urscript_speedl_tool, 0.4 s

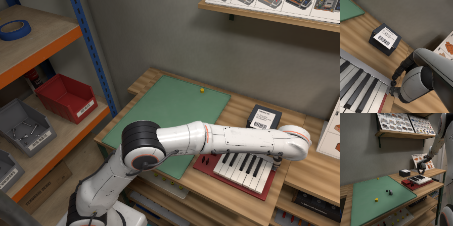R 340 856 556, 0 100 -2, 53 2 85, 9, tips 18 45 176, 26 86 179, 9 63 99, -14 58 88, -31 58 79. Base. Camera 1801, -6 71 70, 100 9 0

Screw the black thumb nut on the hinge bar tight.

speedl(in_tool([0.000, 0.000, 0.000, 0.00, 0.00, 0.00]), a=5)
rq_move(255)
set_thumb([-0.003, 0.030, -0.001])
set_index([0.006, -0.030, -0.004])
set_middle([0.000, 0.000, 0.000])
set_ring([0.000, 0.000, 0.000])
set_little([0.000, 0.000, 0.000])
set_base([0.000, 0.000, 0.000])
